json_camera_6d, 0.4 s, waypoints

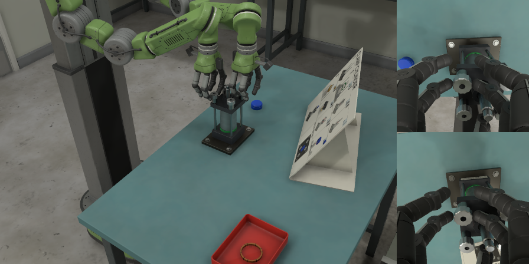R 38 -131 1395, 5 79 61, 65 -49 58, 29, tips 18 -23 147, 18 22 147, -18 21 146, -18 -21 146. L 154 -129 1385, 5 79 61, -65 49 -58, 28, tips 18 22 147, 18 -22 147, -18 -21 146, -18 20 146. Base. Camera 935, -5 -79 -61
{"right": {"position": [0.038, -0.131, 1.395], "rotation": [-0.758, -0.367, 0.539, 0.650, -0.490, 0.581], "gripper": 0.029, "thumb": [0.018, -0.023, 0.147], "index": [0.018, 0.022, 0.147], "middle": [-0.018, 0.021, 0.146], "ring": [-0.018, -0.021, 0.146]}, "left": {"position": [0.154, -0.129, 1.385], "rotation": [0.760, 0.367, -0.537, -0.648, 0.491, -0.582], "gripper": 0.028, "thumb": [0.018, 0.022, 0.147], "index": [0.018, -0.022, 0.147], "middle": [-0.018, -0.021, 0.146], "ring": [-0.018, 0.020, 0.146]}, "base": [0.000, 0.000, 0.000]}

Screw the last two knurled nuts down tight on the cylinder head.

{"right": {"position": [0.034, -0.123, 1.383], "rotation": [-0.982, 0.154, -0.112, -0.183, -0.590, 0.787], "gripper": 0.033, "thumb": [0.018, -0.025, 0.147], "index": [0.018, 0.025, 0.147], "middle": [-0.018, 0.026, 0.146], "ring": [-0.018, -0.025, 0.146]}, "left": {"position": [0.157, -0.138, 1.396], "rotation": [0.983, -0.149, 0.108, 0.176, 0.592, -0.787], "gripper": 0.034, "thumb": [0.018, 0.025, 0.147], "index": [0.018, -0.025, 0.147], "middle": [-0.018, -0.025, 0.147], "ring": [-0.018, 0.025, 0.147]}, "base": [0.000, 0.000, 0.000]}
